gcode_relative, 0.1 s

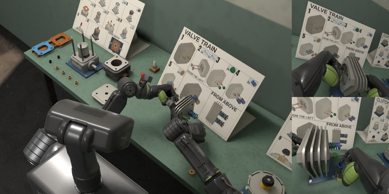R 536 34 45, 23 35 -91, 83 -55 0, 9, tips 18 29 107, 18 63 108, 7 44 67, -10 41 59, -21 40 54. L 576 124 116, 13 -82 -56, -99 -16 1, 0, tips 21 -44 80, 17 -50 125, 6 -44 74, -10 -40 66, -22 -39 60. Base. Camera -231 -403 1127, 53 46 -71, 65 -76 0

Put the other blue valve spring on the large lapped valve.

T1 G91 G1 X0.0 Y0.0 Z0.0 A0.0 B0.0 C0.0 S0.0
T1 M100 (middle) 0.0 1.0 -0.5
